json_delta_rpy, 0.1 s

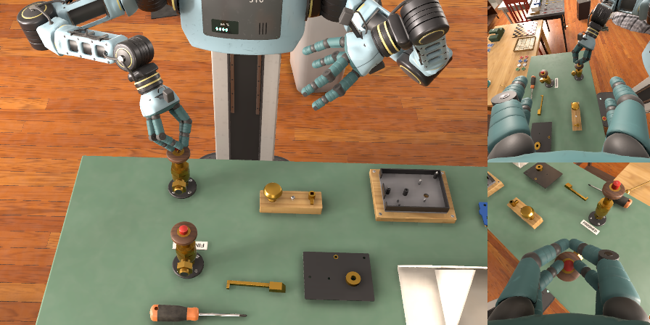R 442 -118 178, 48 46 -75, 69 -73 0, 0, tips 19 -6 130, 19 7 131, -19 15 131, -19 -15 131. L 470 164 424, 5 -81 -59, -99 1 -11, 112, tips 19 66 131, 19 -66 131, -19 -66 131, -19 66 131. Base. Camera 1310 91 1159, -64 -4 -77, -8 100 1

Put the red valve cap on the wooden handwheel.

{"right": {"position": {"x": -0.1, "y": 0.9, "z": -1.8}}}
